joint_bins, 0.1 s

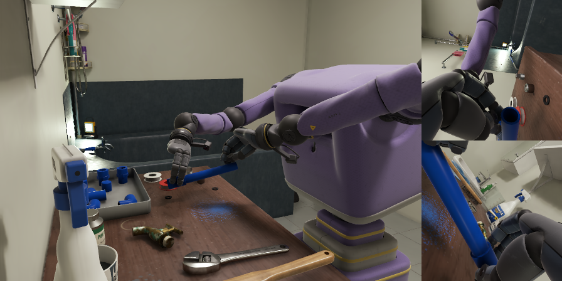R joints 80 -1 -55 50 79 -40 -47, 703 98 881, 37 34 -87, 24 87 44, 19, tips 17 20 105, 26 55 107, 7 55 107. L joints 128 47 -132 115 113 7 -58, 572 117 926, 66 -29 -69, 4 94 -34, 0, tips 17 -42 101, 26 -41 104, 7 -41 104. Torso joints 221. Camera 910 862 1172, -36 -91 -23, -93 37 0

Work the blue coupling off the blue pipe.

128 128 127 128 127 129 129 13 128 128 128 128 128 128 128 128 128 124 129 136 127 124 122 131 0 127 131 130 128 126 130 128 126 129 128
